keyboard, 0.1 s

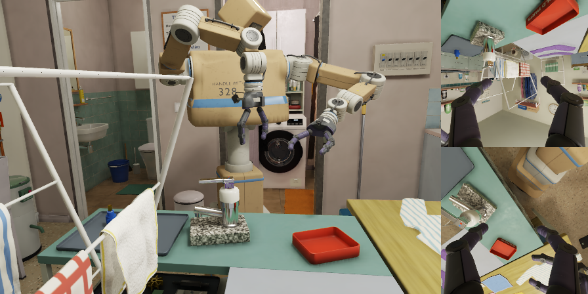R 103 181 983, 0 100 1, 72 0 70, 88, tips 0 -55 146, 0 49 147. L 257 211 922, -62 43 -66, 73 0 -69, 88, tips 0 55 146, 0 -49 147. Base. Camera 448, -1 21 98, 100 3 0

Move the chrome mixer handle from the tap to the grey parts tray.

R> a11 f8 s18 q6 x17 thumb 0 3 0 index 0 -3 0 L> a18 f12 s1 x11 thumb 0 -3 0 index 0 3 0
